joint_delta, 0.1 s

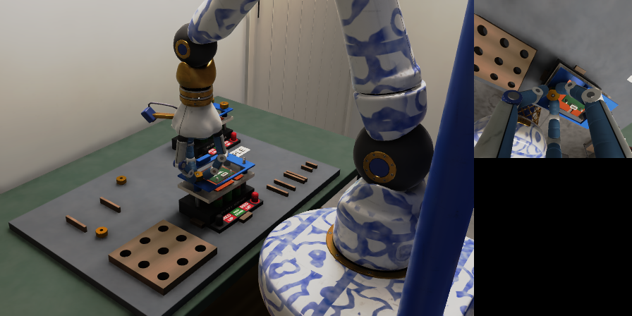R joints -3 14 2 125 0 41 95, 417 29 123, 0 0 -100, 0 -100 0, 17, tips 0 -17 147, 17 4 146, -13 10 146. Torso joints 516. Base. Camera -161 666 630, 53 -70 -48, -79 -61 2

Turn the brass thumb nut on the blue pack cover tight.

R481500479501507501753485t501508496i485505495m505487495 B500500500
